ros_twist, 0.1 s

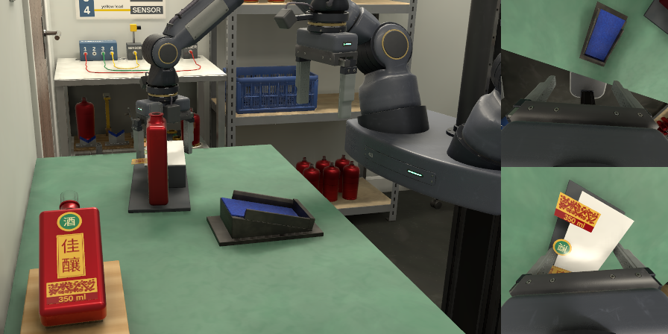R 566 -314 877, 0 1 -100, -99 -15 0, 110. L 437 87 1058, 0 0 -100, 0 -100 0, 110. Base. Camera 1059 930 1291, -47 -82 -32, -87 49 2

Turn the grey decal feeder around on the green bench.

right_twist: {linear: {x: 0.018, y: -0.007, z: 0.000}, angular: {x: -0.02, y: -0.02, z: 0.72}}
right_gripper: {position: 0.110}
left_twist: {linear: {x: 0.000, y: 0.000, z: 0.000}, angular: {x: 0.00, y: 0.00, z: 0.00}}
left_gripper: {position: 0.110}
cmd_vel: {linear: {x: 0.000, y: 0.000}, angular: {z: 0.00}}
